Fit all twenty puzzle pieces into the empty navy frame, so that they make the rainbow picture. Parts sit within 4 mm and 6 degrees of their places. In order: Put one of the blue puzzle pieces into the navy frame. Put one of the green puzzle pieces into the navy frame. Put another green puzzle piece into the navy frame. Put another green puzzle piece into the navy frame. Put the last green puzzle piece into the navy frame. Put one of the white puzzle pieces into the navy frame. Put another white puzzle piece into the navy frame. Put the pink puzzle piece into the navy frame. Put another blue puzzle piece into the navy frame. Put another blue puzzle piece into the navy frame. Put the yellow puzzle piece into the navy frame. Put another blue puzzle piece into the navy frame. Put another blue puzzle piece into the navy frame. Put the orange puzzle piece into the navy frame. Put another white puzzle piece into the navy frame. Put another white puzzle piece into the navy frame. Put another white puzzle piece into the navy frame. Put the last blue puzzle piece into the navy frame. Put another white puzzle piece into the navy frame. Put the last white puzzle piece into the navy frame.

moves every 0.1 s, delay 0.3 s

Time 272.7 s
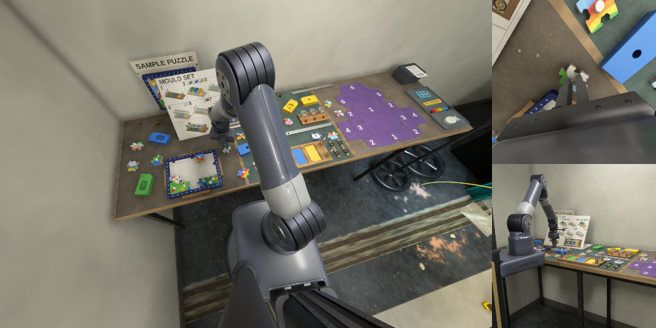C562 R475677367500600500599500483010e503550318

R486493486499474500500
R482498483500468500500
R481500480500465500500
R480500480500463500500
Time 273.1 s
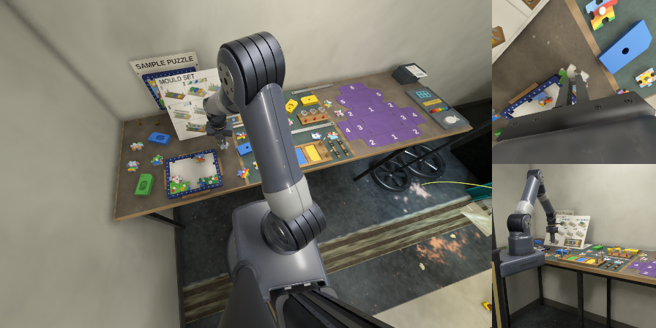C562 R473666364500600500600500500010e504544312

R480501480500463500500
R481501480499464500500
R481500480499464501500
R481500480500464501500
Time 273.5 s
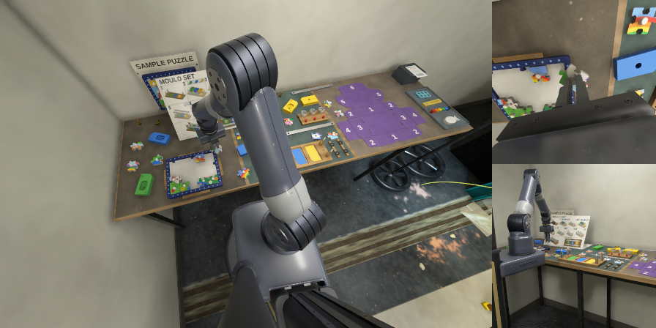C562 R464665357500600500587500550010e500543308

R480500480500463500500
R480501480500463500500
R480501480499463500500
R481500480499464500500
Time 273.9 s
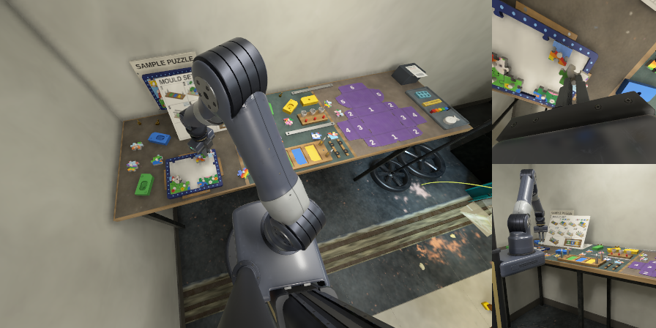C562 R455665348500600500547500588010e496543303

R481500480500464501500
R481500480500464501500
R481501480500463500500
R480503481500463500500
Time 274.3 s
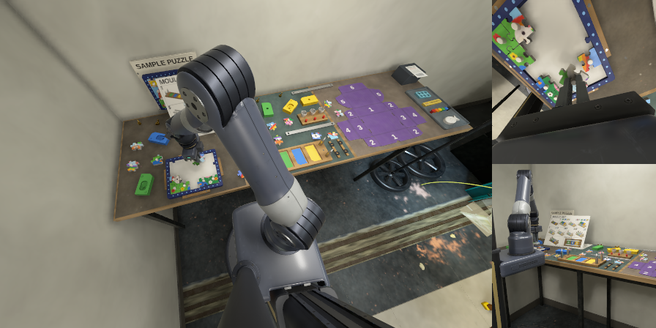C562 R446665340500600499493501600010e491544299

R481506481500464500500
R482510481500466500500
R485511484499472501500
R488511487499477501500
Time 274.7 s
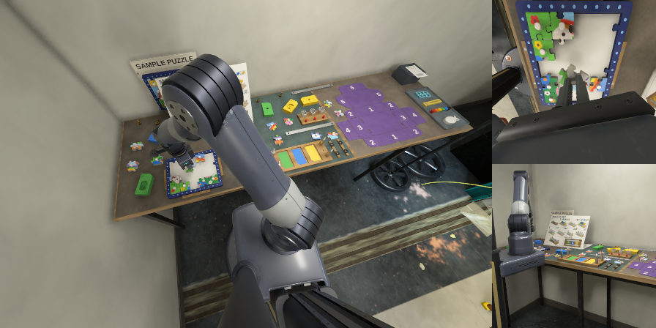C562 R437666332500600500441500581010e486545295

R493508492500486500500
R498504496501494500500
R501501498500498500500
hold
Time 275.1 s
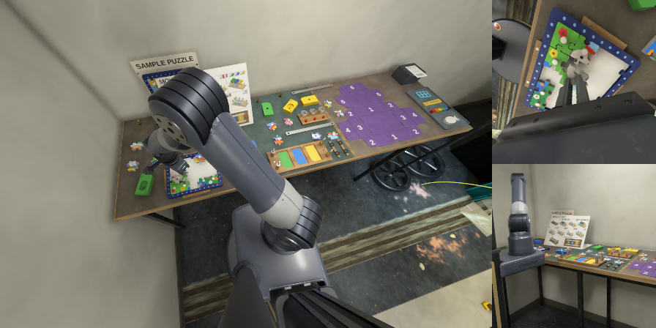C562 R430670325500600499412500547010e481548293

hold
hold
hold
hold
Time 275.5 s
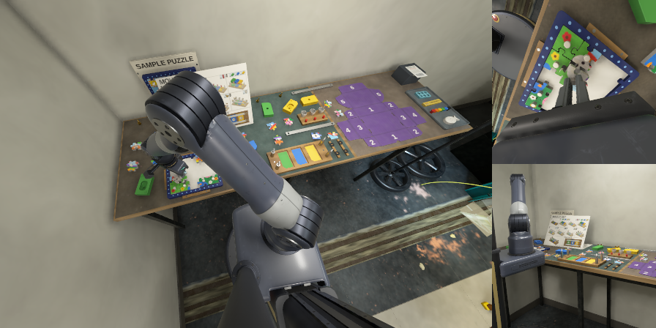C562 R429671324500600499409500542010e480549293

hold
R501502499
R501504500500499500500
R500508500
R500510499
R501510499
R502509499
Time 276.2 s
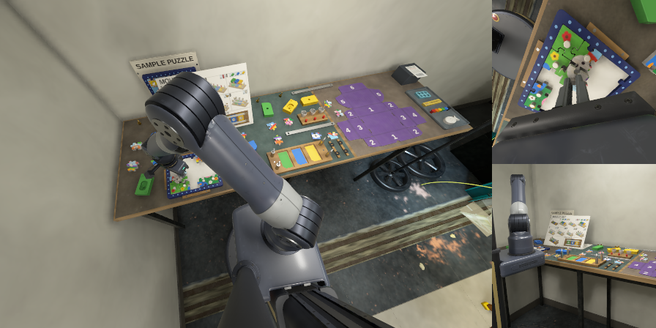C562 R429673324500600499409501541010e479549294

R501507499
R501506499
R501505499
hold
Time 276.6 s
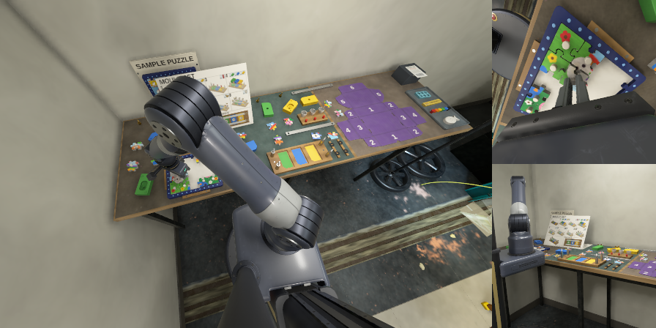C562 R429677324500600499409501541010e477552295

R501501499
hold
hold
R501501499501500500516
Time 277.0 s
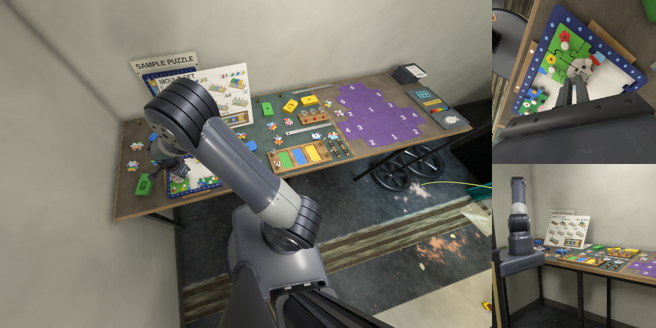C562 R429678324500600499409500541010e476553295

hold
hold
hold
hold
hold
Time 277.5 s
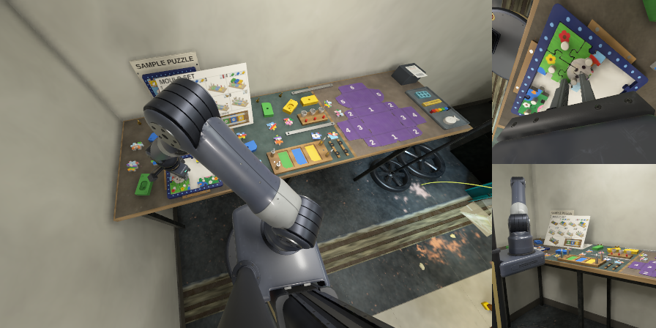C562 R429678324500600500409500541026e476553295

R501496499
R501491499
R503484500
R507478502500501500500
R515482508500504500500
R524489514500506500500
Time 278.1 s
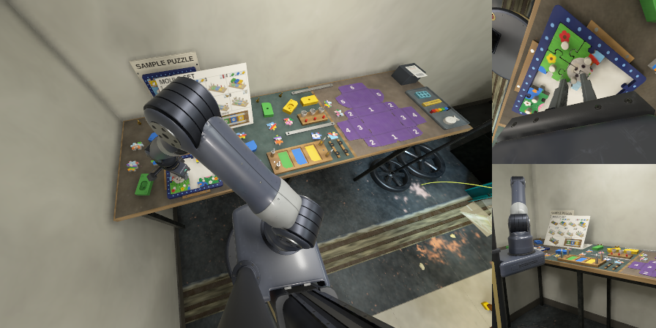C562 R429677324500600500409500541026e477552294

R534495521500508500500
R541499525500510500500
R545500527500511500500
R546500528500512500500
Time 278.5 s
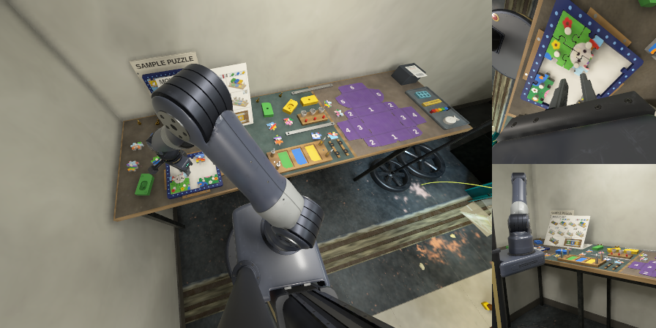C562 R435669328500600500411500546026e484546295

R547500529500512500500
R547501529500512500500
R546500529501511500500
R546500528501511499500
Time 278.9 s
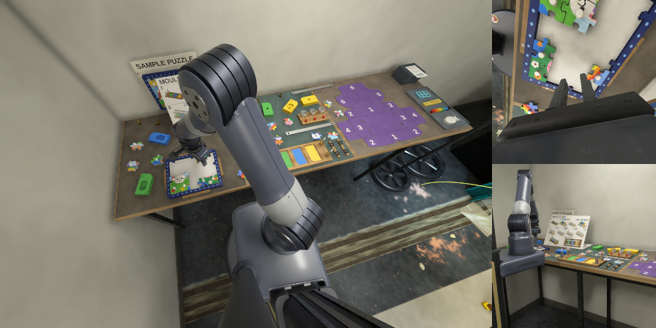C562 R453669340500600500420500560026e494543301

R545500528500511499500
R546501529500512500500
R546501529501512500500
R546500529501512499500
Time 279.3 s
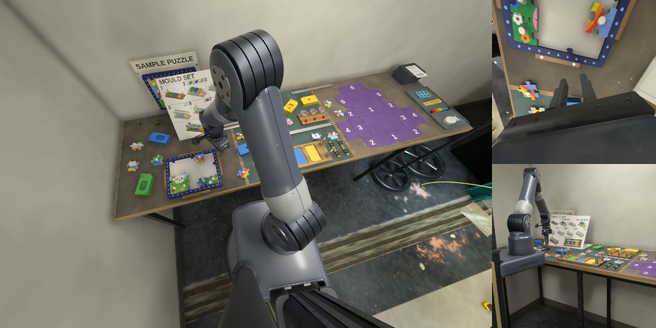C562 R473669354500600500432500573026e504541308

R546500529500511499500
R546500528500511500500
R546500529500512500500
R545501528500512500500
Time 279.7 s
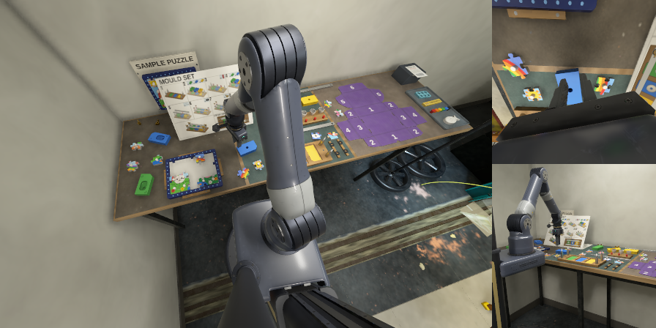C562 R493669367500600500446500584026e514542315

R546501529501511499500
R546500529501511499500
R545500529501511500500
R546501529500512500500
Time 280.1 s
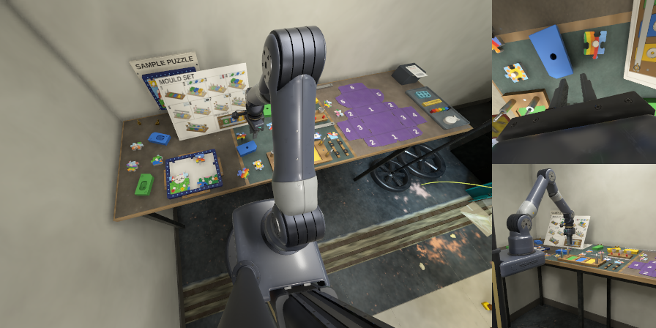C562 R513669380499600499462500592026e525545322

R546501528500512499500
R545502528500511499500
R544504528501511500500
R543506527501511500500
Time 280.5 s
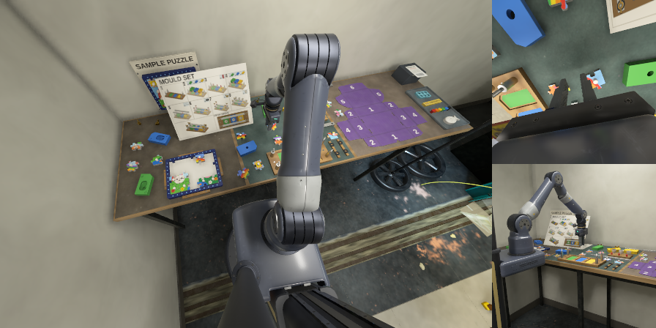C562 R534669394499600500479500598026e535551328

R536506522500509500500
R527506517500507499500
R516505510501505499500
R508503504
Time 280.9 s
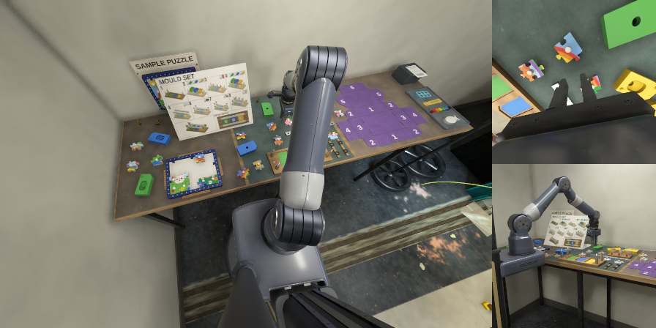C562 R553670406499600500496500600026e545560335

hold
hold
hold
hold
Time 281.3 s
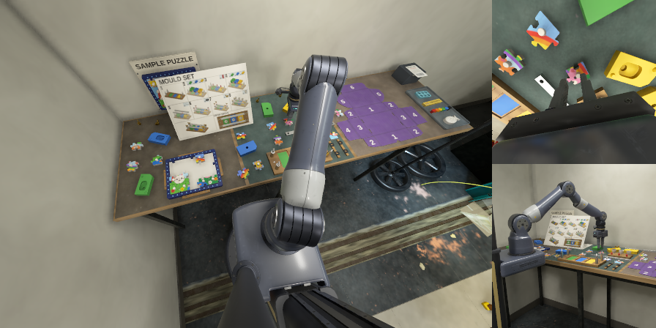C562 R562672412500600500503500600026e549565338

hold
hold
hold
hold
R499500498
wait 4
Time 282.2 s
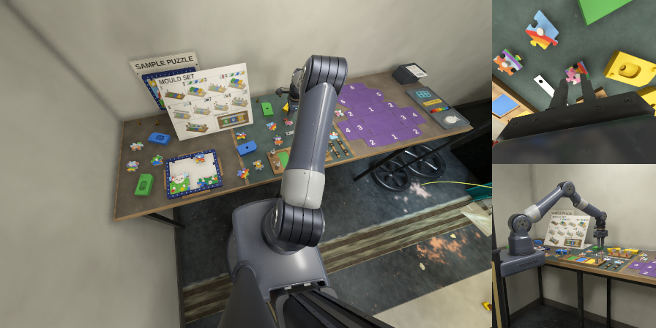C562 R561672412500600500503500600026e549565338

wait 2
R501500500
R502501502
R503504503
R503508502
R502514500
R501519499
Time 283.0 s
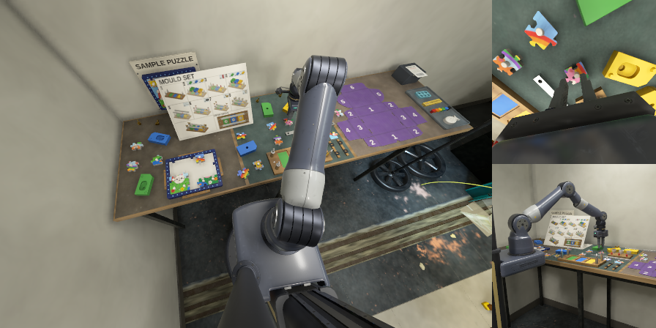C562 R562672413500600500503500600026e549566339

R500516499
R500510498
R500504498
hold
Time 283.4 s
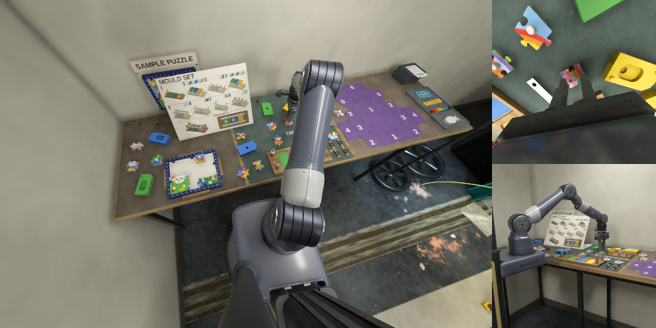C562 R563678414500600500503500600026e550570341

hold
R500500498500500500480
hold
hold
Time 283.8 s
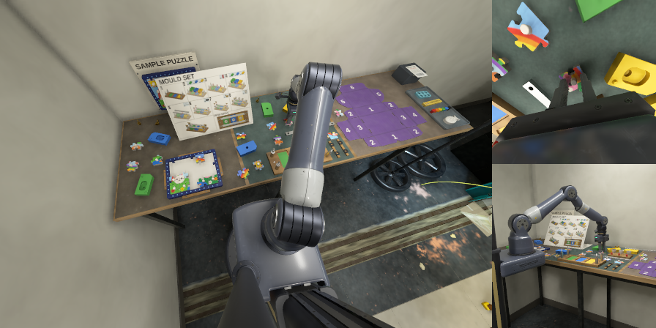C562 R563680414500600500503500600026e550571342

hold
hold
hold
hold
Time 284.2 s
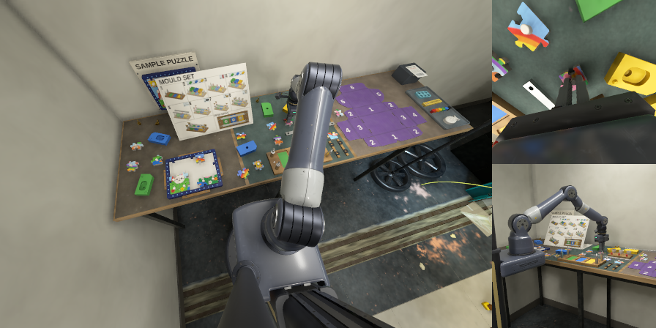C562 R563680414500600500503500600011e550571342

hold
R500495498
R500487498
R498474497500501500500
R495466495500502500500
R488471489500505500500
R479483481500509500500
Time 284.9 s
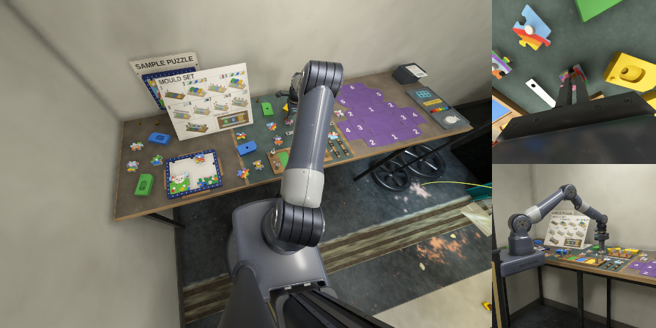C562 R563676414500600500503500600010e550570341

R470492474500512500500
R464498469500515500500
R460500467500517500500
R458501466500517500500
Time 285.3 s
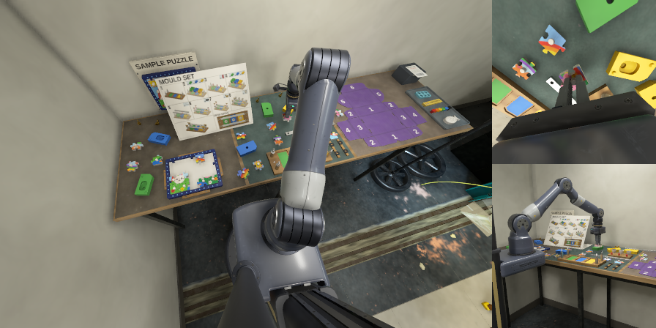C562 R556666408500600500513500599010e547560335

R459501466500517501500
R459500466500517501500
R460500466500517500500
R459500466500517500500
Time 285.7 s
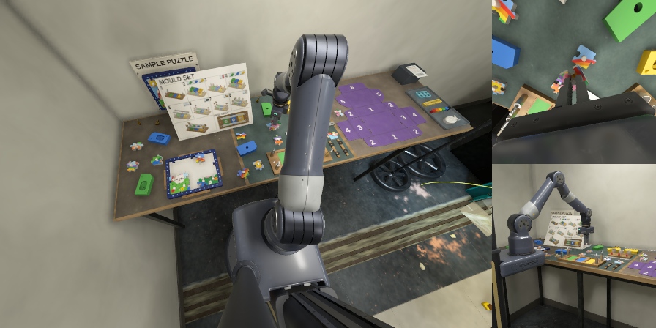C562 R538666394501600500538500593010e538550328

R460500466500517500500
R460501466500517500500
R460501466500518501500
R460500467500518501500
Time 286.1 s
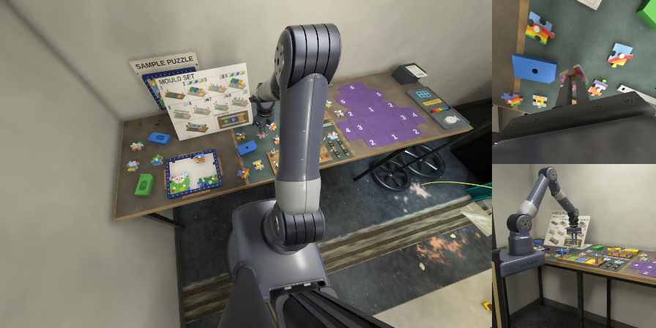C562 R520665380500600500561499580010e529543320

R460500467500517500500
R460501466500517500500
R460500466500517501500
R459500466500518501500
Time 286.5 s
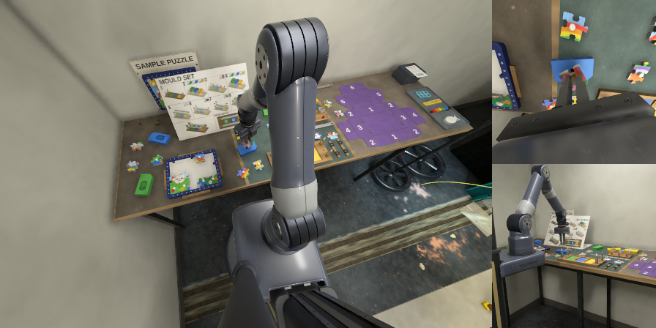C562 R502665365500600500579499561010e520539313

R460502467500518501500
R460503467500517500500
R460506467500517500500
R462510469500516501500
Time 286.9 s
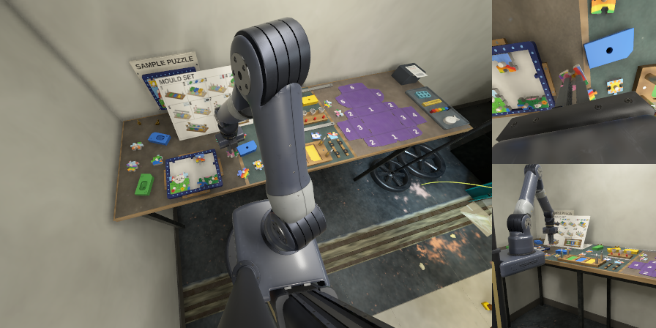C562 R483665351500600500593499538010e511537305

R469512474500514501500
R477511480500511501500
R486508487500507501500
R494504493
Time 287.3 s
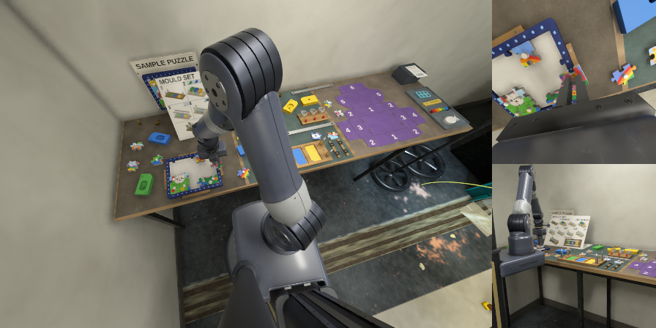C562 R466669337501600500599499514010e501538300

R498501497500501500500
hold
hold
hold
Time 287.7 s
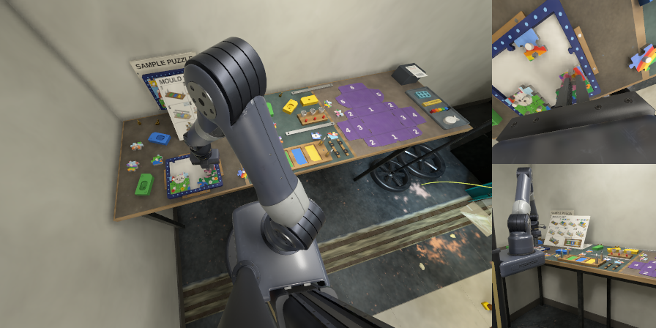C562 R460671333500600500600500506010e495540298

hold
hold
R502501500
hold
R502500499
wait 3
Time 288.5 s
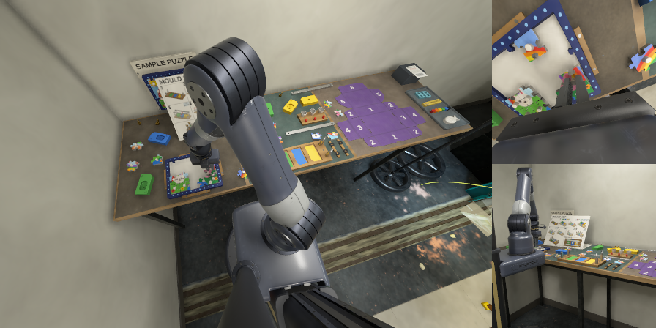C562 R460672333500600500600500505010e495540299

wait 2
R501502499
R501504499
R501508499
R501510499
R501510499
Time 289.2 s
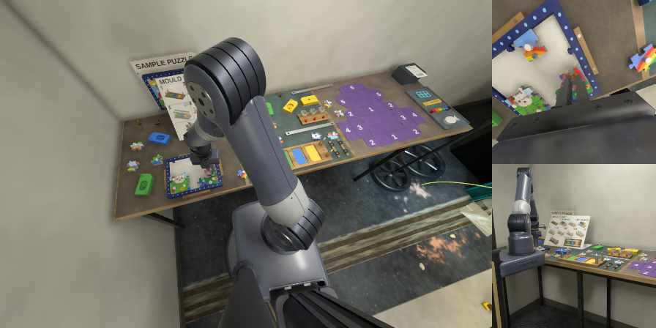C562 R461672333500600500600500505010e495540299

R501509499
R500508499
R500506499
R501504499
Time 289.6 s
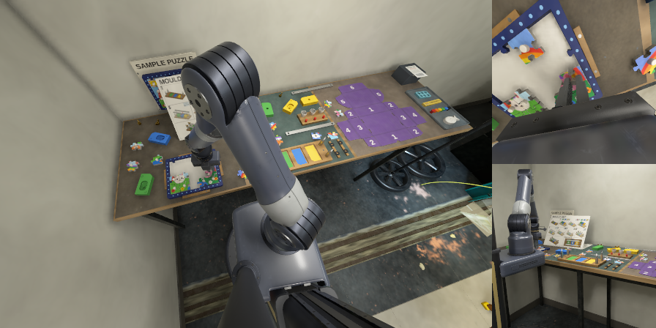C562 R461676333500600500600500505010e493543300

hold
R501502499
R501501499
hold
